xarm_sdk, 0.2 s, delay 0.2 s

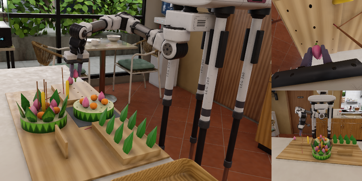R 673 -219 113, 0 -20 -98, 100 4 -1, 27. Base. Camera 1108 1036 517, -50 -79 -34, -85 52 6
arm.set_servo_cartesian([673.4, -219.1, 113.4, -179.5, 11.7, 92.5])
arm.set_gripper_position(209)
base.move(0.0, 0.0, 0.0)

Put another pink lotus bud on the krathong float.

arm.set_servo_cartesian([669.9, -124.4, 136.8, -179.6, 12.0, 69.3])
arm.set_gripper_position(0)
base.move(-0.2, -0.1, 0.0)
